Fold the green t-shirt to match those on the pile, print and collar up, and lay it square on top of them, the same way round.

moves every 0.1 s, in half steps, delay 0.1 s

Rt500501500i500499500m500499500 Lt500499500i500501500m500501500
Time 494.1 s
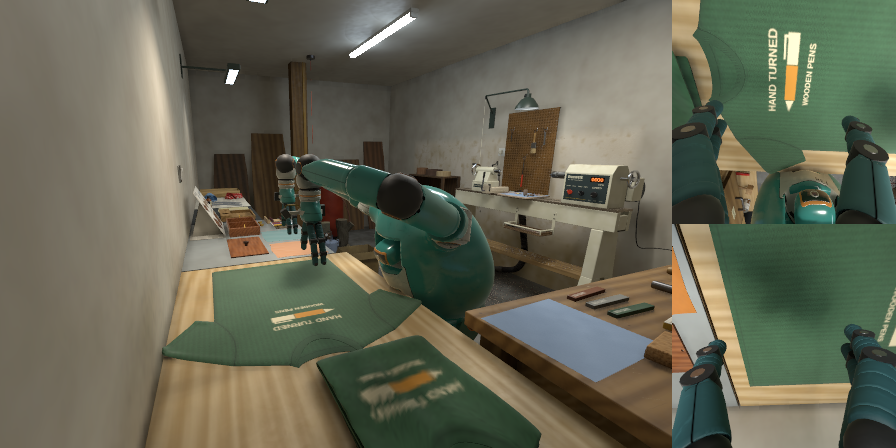C512 R453565550500600500537500407126t500425646i512574647m488574647e474517621 L481565468501600500463500593126t500575645i512426647m488426647e531518414

R496506491t500509500i500491500m500491500 L504506507t500491500i500509500m500509500
R488514476t500512500i500488500m500488500 L512514518t500488500i500512500m500512500
R481522462t500511500i500489500m500489500 L518522527t500489500i500511500m500511500
R477526455t500508499i500490499m500490499 L521526532t500491500i500511500m500511500
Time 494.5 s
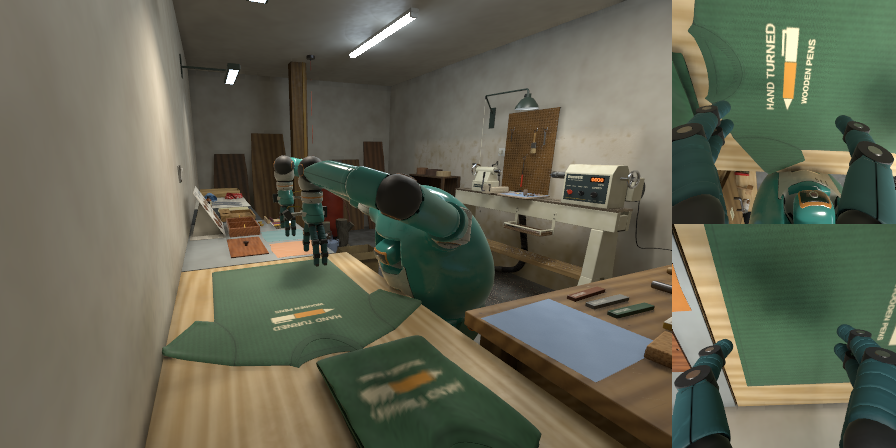C512 R451567546500600500537500407112t500435646i512564647m488564647e472517619 L483567471501600500463500593113t500566646i512436647m488436647e531519414

R474530448t500507500i500489500m500489500 L523530537t500493500i500511500m500511500
R473534443t500506500i500489500m500489500 L526534542t500494500i500511500m500511500
R472536441t500506500i500488500m500488500 L528536544t500494500i500511500m500511500
R469538436t500507500i500489500m500489500 L529538547t500494500i500511500m500511500
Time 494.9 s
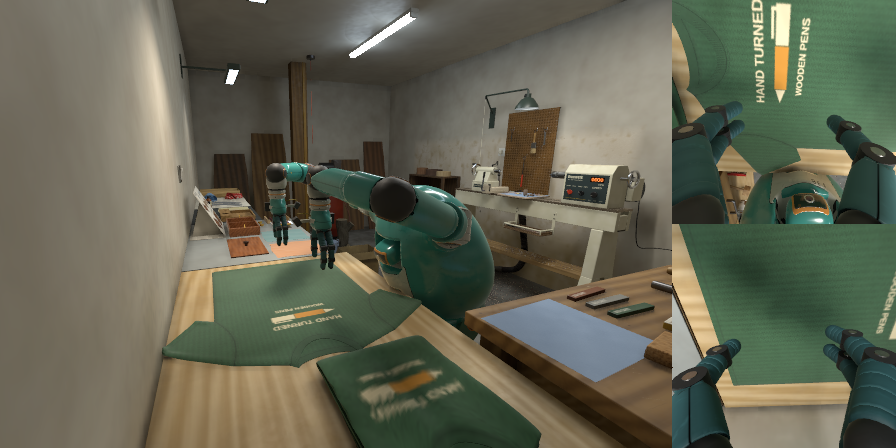C512 R446573535500600500537500407092t500443646i512552647m488552647e466519609 L488574479501600500463501593092t500557646i512448647m488448647e528520415

R466538433t500508500i500489500m500489500 L531538549t500493500i500511500m500511500
R466540431t500508500i500495500m500495500 L532540552t500492500i500504500m500504500
R466542431t500508500i500495500m500495500 L534540552t500491500i500505500m500505500e475504524
R467542429t500509500e485520424 L534540552t500491500i500504500m500504500
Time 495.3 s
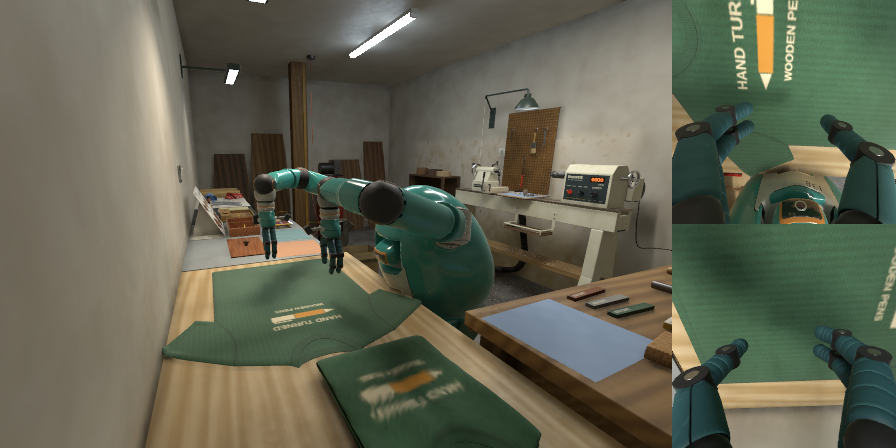C512 R439582520501600500537500407073t500452646i512541647m488541647e461523594 L495582490501600500463501593074t500549646i512458647m488458647e523522419

R465542429t500498500i500499500m500499500e489520423 L534540552t500496500i500500499m500500499
R464540431t500505499i500493499m500493499 L532540552t500496499i500506499m500506499
R466542431t500504500i500499500m500499500 L532542552502500501500i500501500m500501500
R468542434t500504500 L532540550t500494499i500505500m500505500
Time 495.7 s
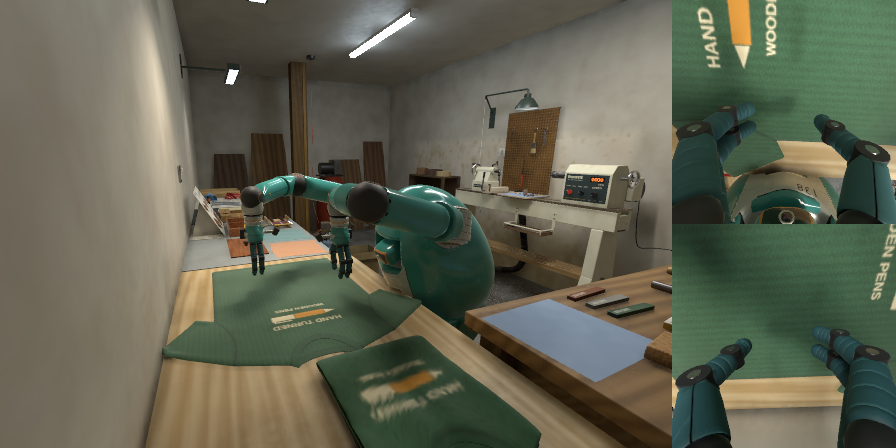C512 R431591505501600500537500407064t500456646i512537646m488537646e458528577 L503591501501600499463501593063t500542646i512462646m488462646e517524427

R467536436t500503500i500499500m500499500 L531536547t500485498i500511499m500511499
R471536439i500501500m500501500 L530536545t500499500i500499500m500499500
R473534443 L526534544
R474530448 L523530539
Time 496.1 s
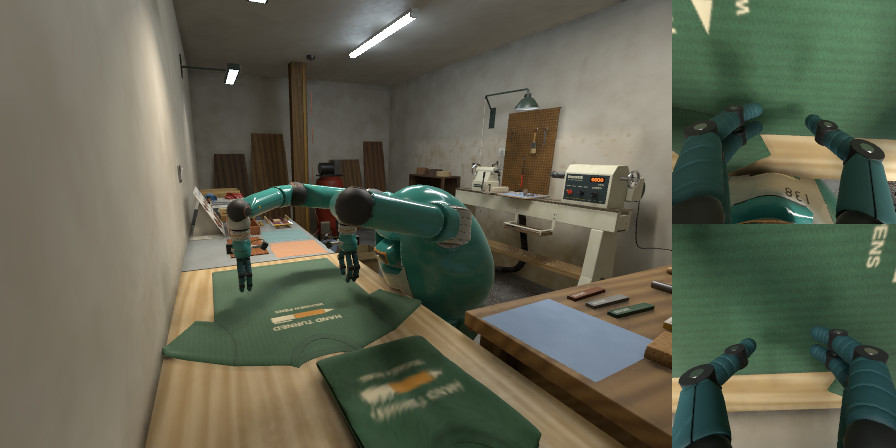C512 R425599491501600500537500407060t500460645i512537647m488537647e459535559 L509599511500600500463500593050t500534645i512467646m488467646e510527436

R477526453 L522526533
R480524460 L520522528
R487516472 L513516520
R495506488 L506508510
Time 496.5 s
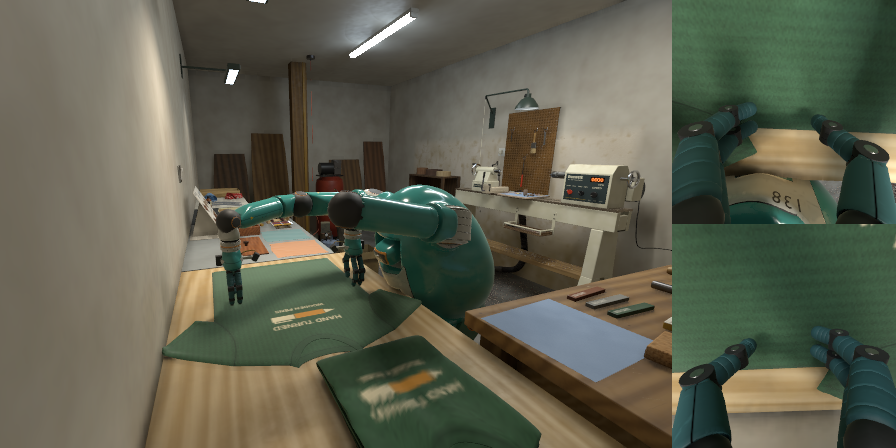C512 R420605482501600500537499407060t500460645i512538647m488538647e465542542 L514605518500600500463500593060t500539645i512462646m488462646e505531444

hold
hold
hold
R498506499 L499504498
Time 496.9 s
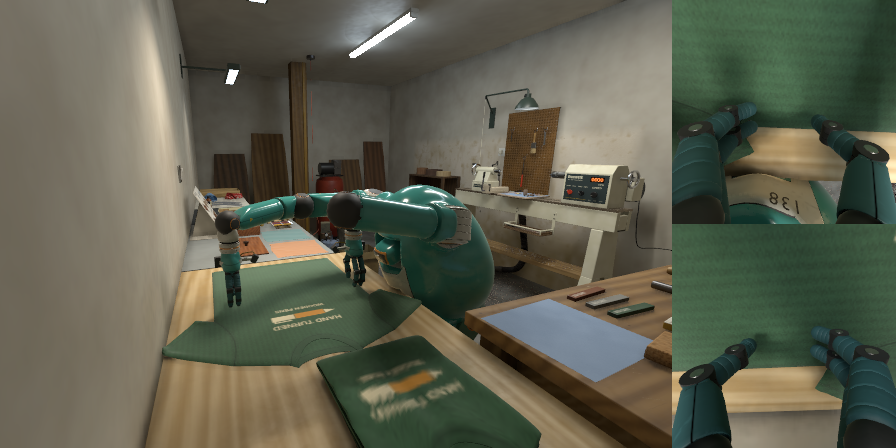C512 R420605481500600500537500407060t500460645i512538647m488538647e467544539 L514605519500600500463500593060t500539645i512462646m488462646e505531446

R498516499 L500514500
R500524500 L500522500
R500524500 L500522500
R500524500 L500522500
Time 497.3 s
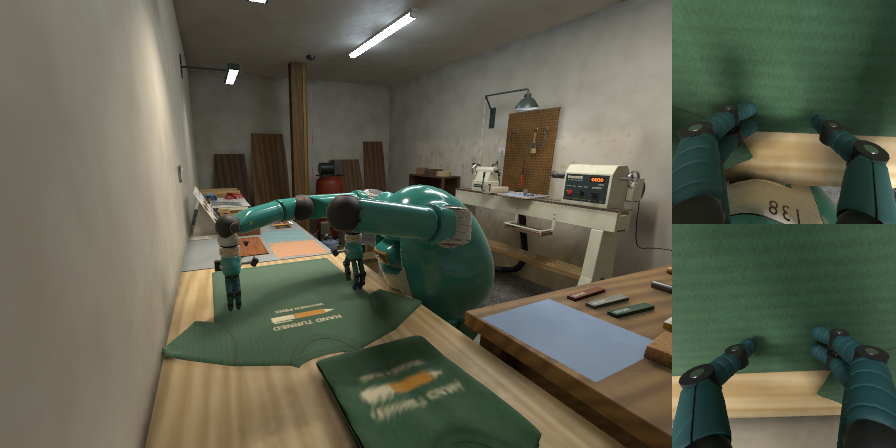C512 R419609481500600500537500407060t500460645i512538647m488538647e467545539 L514608518500600500463500593060t500539645i512462646m488462646e504533446

R500524500 L500522500
R500518500 L500518500
R499516502502502501500 L500512500
R500514500t500501500 L500510500
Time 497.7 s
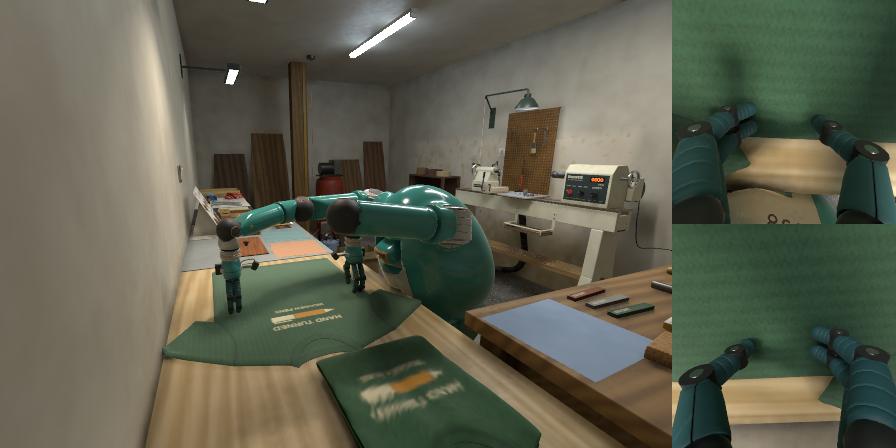C512 R420611481500600499537499407060t500460645i512537646m488537646e467547539 L514611518500600499463501593060t500539645i512462646m488462646e504535446

R500512500 L500506500i500500501m500500501
R499510502m500501501 Lt500500501
R499508502i500502501m500502501 L500504500
Li500500501
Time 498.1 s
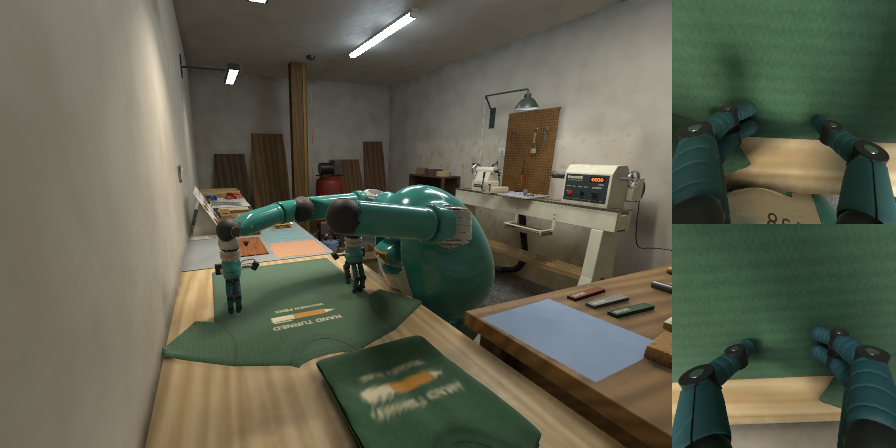C512 R420611481500600499537499407060t500460645i512537646m488537646e467547539 L514611518500600499463501593060t500539645i512462646m488462646e504535446

R500506500t500501500 Lm500500501
hold
Rt500501500
hold
Lt500501500
Rt500502500i500501501m500500501 Lt500499500i500501501m500501501
Rt500505500i500495500m500495500 Lt500495500i500505500m500505500
L500504500
Rt500505500i500495500m500495500 Lt500495500i500505500m500505500
Rt500505500i500495500m500495500 Lt500494500i500505500m500505500
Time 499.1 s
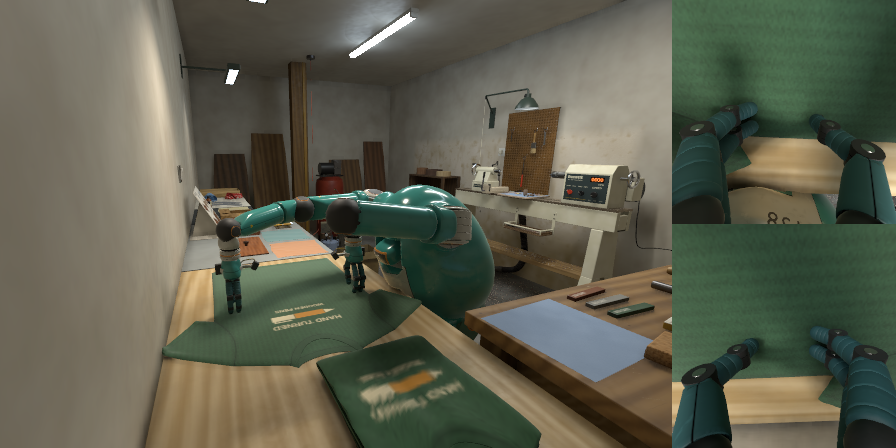C512 R420611480500600499537499407055t500464645i512536646m488536647e467547539 L514611518500600499463501593055t500536646i512464647m488464647e504535446

Rt500505500i500495500m500495500 Lt500494500i500505500m500505500
Rt500505500i500495500m500495500 Lt500494500i500505500m500505500
Rt500505500i500495500m500495500 Lt500494500i500505500m500505500
Rt500505500i500495500m500495500 Lt500494499i500505500m500505500
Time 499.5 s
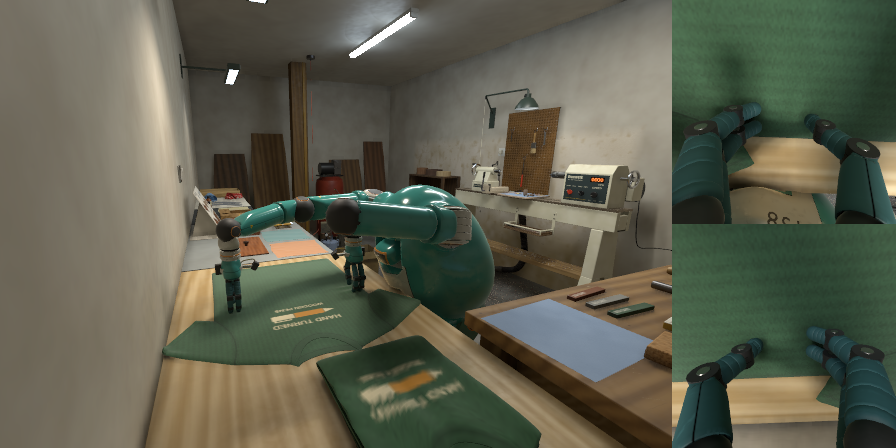C512 R420611480500600499537499407047t500468646i512532646m488532647e467547539 L514611518500600500463500593046t500531646i512468647m488467647e504535446

Rt500505500i500495500m500495500 Lt500494499i500505500m500505500
Rt500505500i500495500m500495500 Lt500494500i500505500m500505500
Rt500505500i500495500m500495500 Lt500495500i500505500m500505500
Rt500505500i500495500m500495500 Lt500495500i500505500m500505500
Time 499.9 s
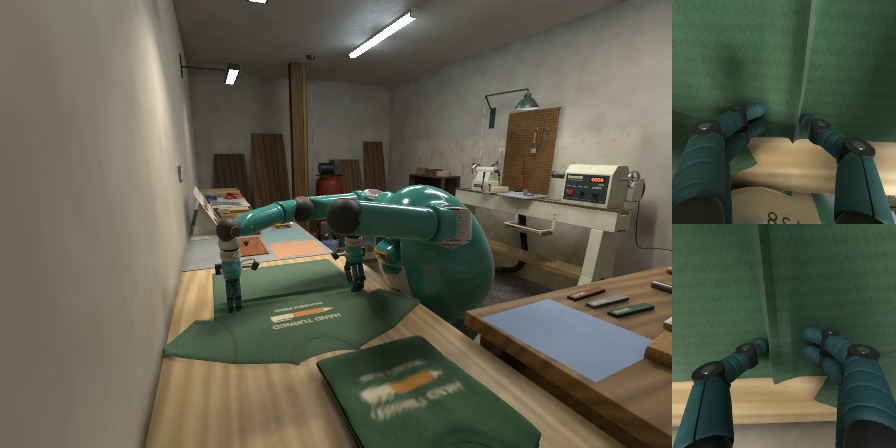C512 R420611480500600499537499407038t500474646i512528646m488528647e467547539 L514611518500600500463500593036t500525645i512471647m488471647e504535446

Rt500505500m500495500 Lt500494500i500505500m500505500
Rt500505500i500496500m500495500 Li500505500m500505500
Rt500505500i500496500m500495500 Lt500495500i500505500m500505500
R499508502t500505500i500496500m500495500 L498506499t500494500i500505500m500505500
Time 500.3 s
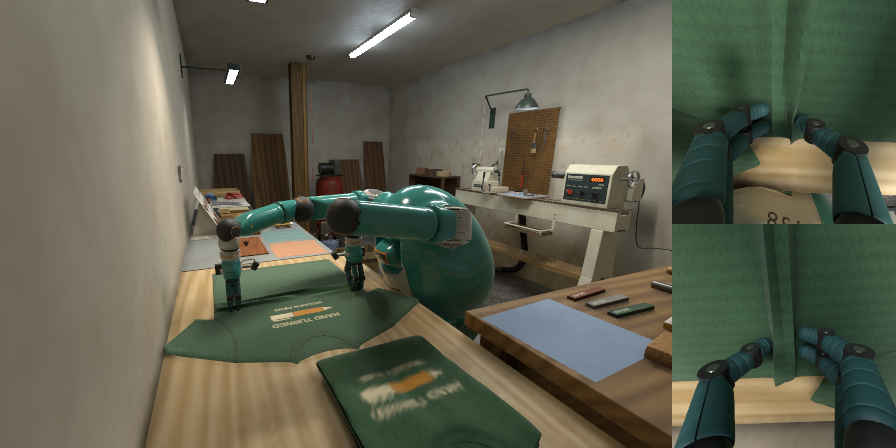C512 R420611481500600499537500407028t500479646i512524646m488524646e467547538 L514611518500600500463500593026t500519646i512476647m488476647e504535446

Rt500506500i500496500m500495500 Lt500494500i500505500m500505500
Ri500496500m500495500 Lt500494500i500505500m500505500
Rt500506499i500496500m500495500 L500504500t500494500i500505500m500505500
Rt500506499i500496500m500495500 Lt500494500i500505500m500505500
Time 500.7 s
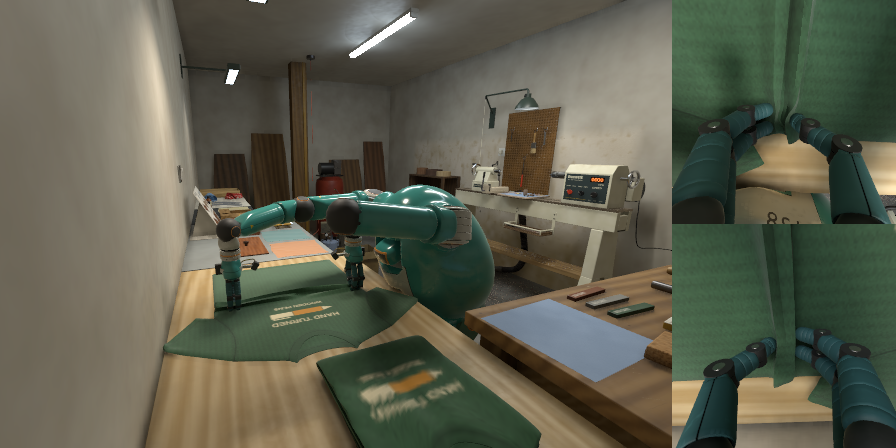C512 R420611481500600500537500407018t500484646i512520646m488519646e467547538 L514611519500600500463500593017t500514646i512480647m488481647e504535446

R499506502t500505500i500496501m500495500 Lt500494500i500505500m500505500
Rt500505500m500496500 L501506498t500494500i500505500m500505500
Rt500504500i500496500m500496500 Lt500494499i500505500m500506500
R499508502t500505500i500495500m500495500 L501506498t500499499i500506500m500506500
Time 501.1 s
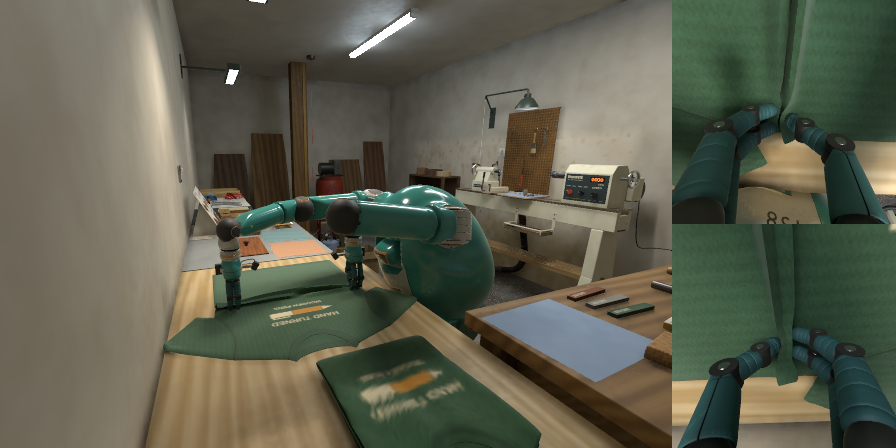C512 R420611481500600500537500407010t500489646i512516647m488515647e467547539 L514611519500600500463500593007t500509646i512485647m488485647e504535446

Rt500505500i500495500m500495500 Li500506499m500506499
Rt500506500i500495500m500495500 L500504500i500507499m500507499
Rt500501499i500495500m500494500 Li500507499
Ri500494500 Lm500506500
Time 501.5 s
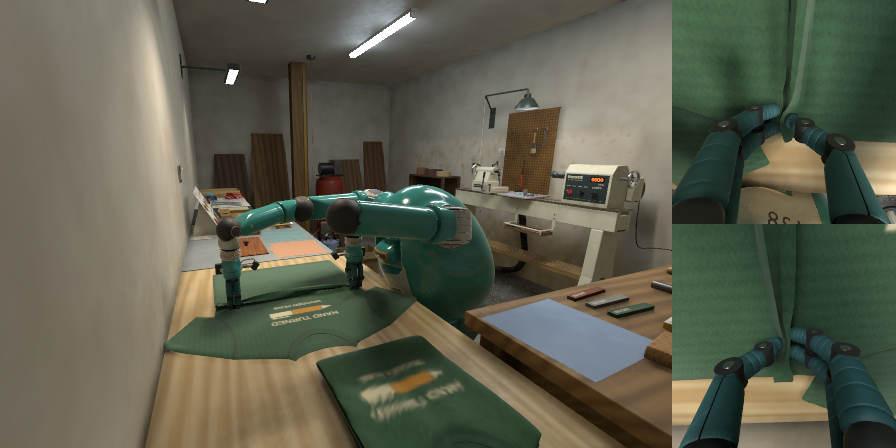C512 R420611481500600500537500407004t500491647i512513647m488512647e467547539 L514611518500600500463500593004t500509646i512488647m488489647e504535446

R500508500i500493499m500496499 Li500506499m500506499
Ri500493499m500499499 Li500501499m500504499
Rt500508497i500495498m500494498 Lt500488495i500509496m500509496
Rt500518491i500488494m500487494 Lt500479489i500516492m500516492
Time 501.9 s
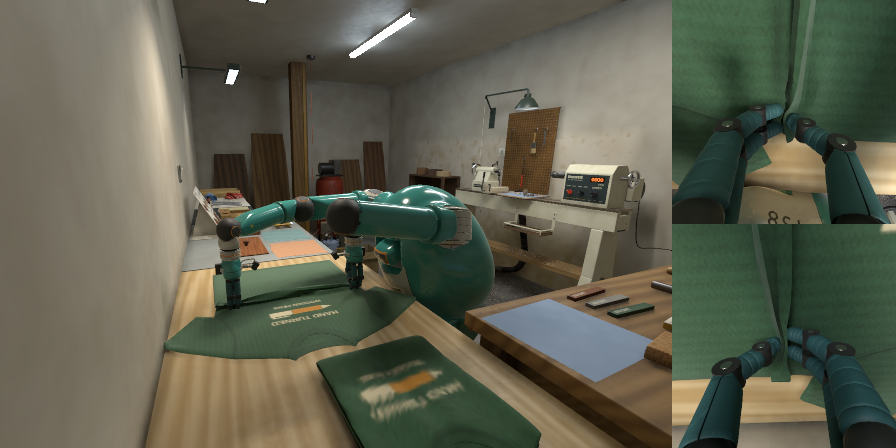C512 R420610480500600500537500407004t500489646i512509647m488510647e467547538 L514611518500600500463500593003t500511646i512490647m488492647e504535446

R497506503t500526486i500482491m500480491 Lt500473484i500521489m500521489
Rt500527485i500480490m500479490 Li500520490
R499506502t500526485 L500504500t500475485
R499508502i500481491 L500506500
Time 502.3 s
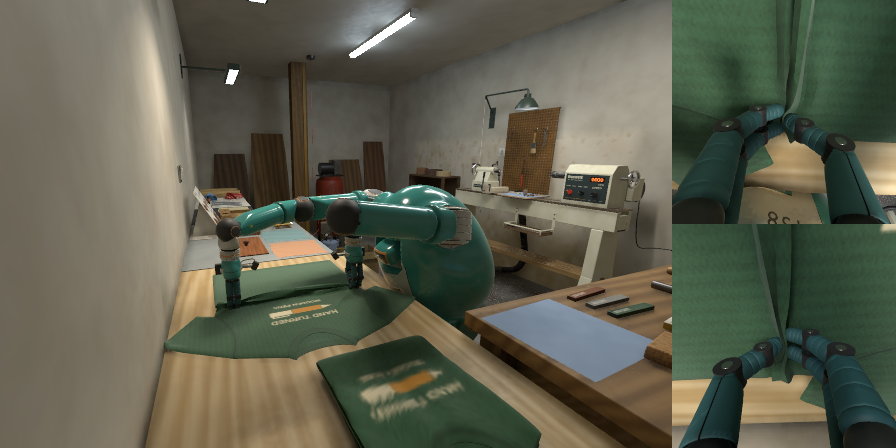C512 R420611481500600500537500407001t500491646i512509646m488509647e467547538 L514611518500600500463500593000t500508645i512492646m488493646e504535446

Lm500519490
L500504500
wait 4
R499506502 L500506500
hold
L500504500
hold
hold
R499508502
hold
hold
L500506500
hold
hold
L500504500
hold
hold
hold
R498496499501498498500 L500494500
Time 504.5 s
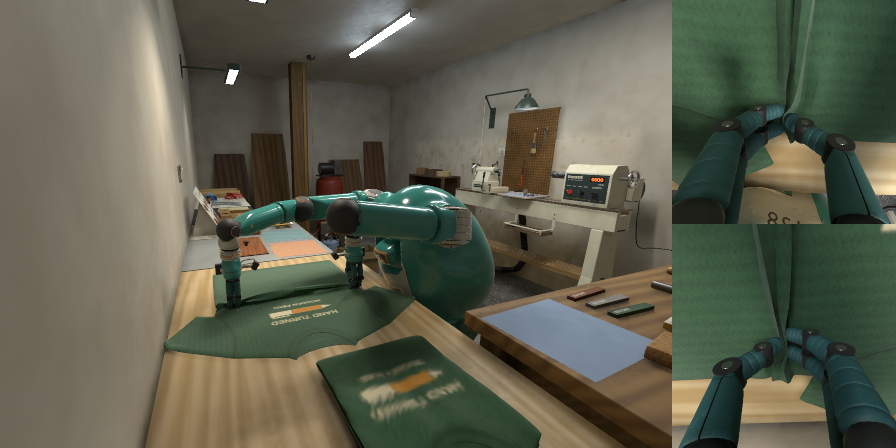C512 R420611481500600500537500407001t500491646i512509646m488509647e467547539 L514611518500600500463500593000t500508645i512492646m488493646e504535446

R498486499 L499482498
R501470496496500499500 L502468494
R504458493491500502500 L504458491t500476486
R505450487487500503500 L507450487
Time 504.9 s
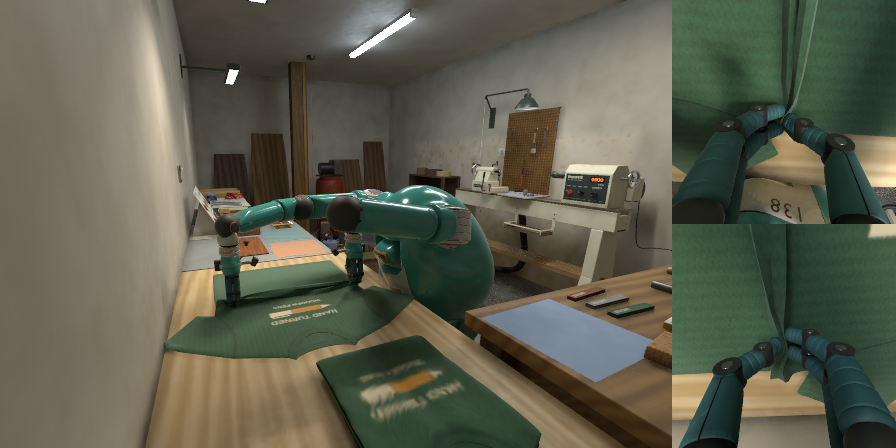C512 R420606480500600498537498407000t500491646i512509646m488509647e467545539 L514606518500600500463500593000t500508645i512493646m488493646e505533445

R507446481485500502500 L509446482
R508442477481500501500 L510442476
R510444476479500501500 L511442474
R510446478481500503500 L510448478
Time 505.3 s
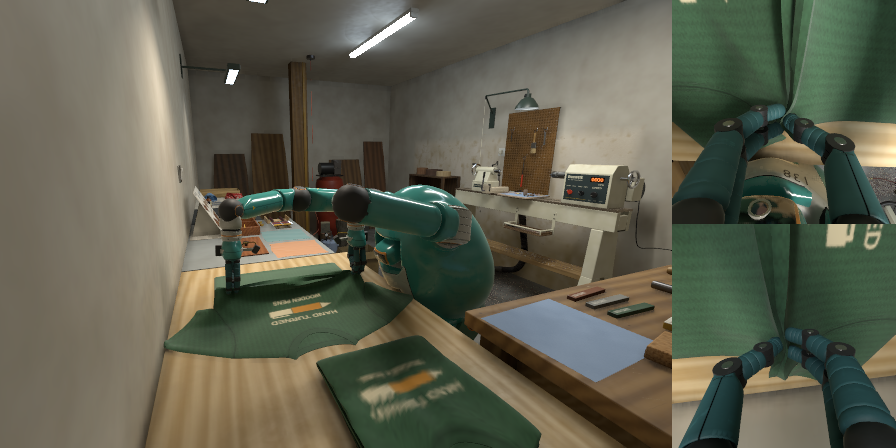C512 R421594476498599486538487408000t500491646i512509646m488509647e464538546 L516594513500600500463500593000t500508645i512493646m488493646e508526440

R507456481484500504500 L509456480
R505474489491500502500 L505474487
R501492496496500499500
L500500500
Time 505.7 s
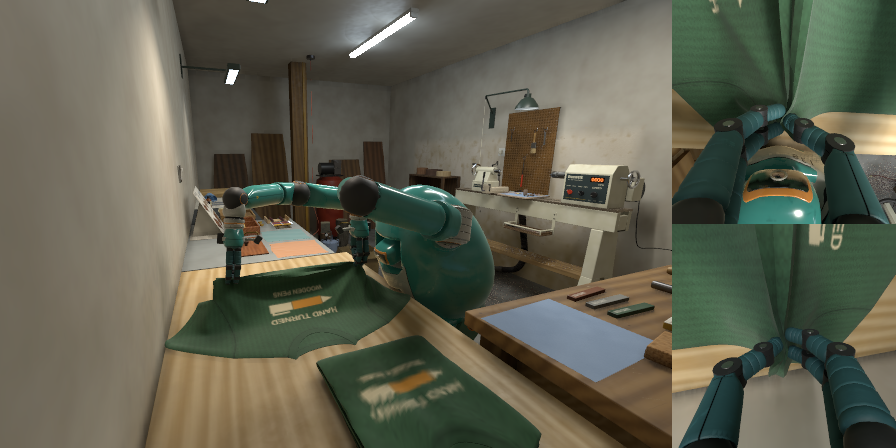C512 R423586472496597477538480410000t500491646i512509646m488509647e462534551 L518586510500600500463500593000t500508645i512493646m488493646e513521435

hold
hold
hold
R500500500
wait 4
R502490492496500499500 L502490492
